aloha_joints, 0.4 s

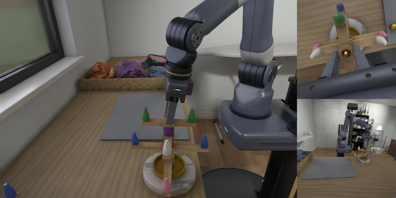R joints -42 23 88 -8 61 -135, 409 281 226, 17 0 -99, 1 -100 0, 34. Torso joints 479. Camera 422 775 524, 8 -89 -44, -100 -6 -5
[-0.735, 0.409, 1.542, -0.133, 1.067, -2.359, 0.31, 0.479]

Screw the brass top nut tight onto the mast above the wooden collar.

[-0.736, 0.402, 1.538, -0.132, 1.078, -2.361, 0.42, 0.479]
